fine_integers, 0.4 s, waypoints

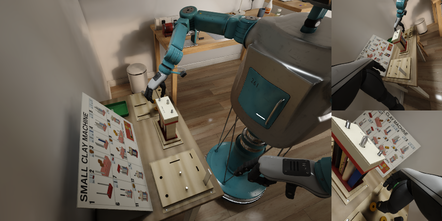R 503 -259 116, 1 0 -100, 99 16 1, 43, tips 15 18 124, 24 76 126, 6 76 125. L 400 281 252, 1 0 -100, -69 72 0, 72, tips 15 12 123, 16 -105 123, 6 -44 74. Base. Camera 658 339 667, -22 -65 -72, -94 35 -3
50296,-25866,11563,20257,23924,60,4320,1468,1772,12419,2384,7589,12553,599,7596,12498,39975,28073,25249,-11662,29108,-25,7192,1544,1242,12292,1556,-10527,12332,586,-4374,7409,0,0,0

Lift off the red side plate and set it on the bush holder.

50217,-20132,22553,21684,22691,42,5556,1556,1041,12420,2389,8297,12554,603,8314,12503,39983,28072,25260,-11660,29107,-28,7168,1568,1187,12296,1574,-10529,12335,612,-4358,7492,-11,10,0
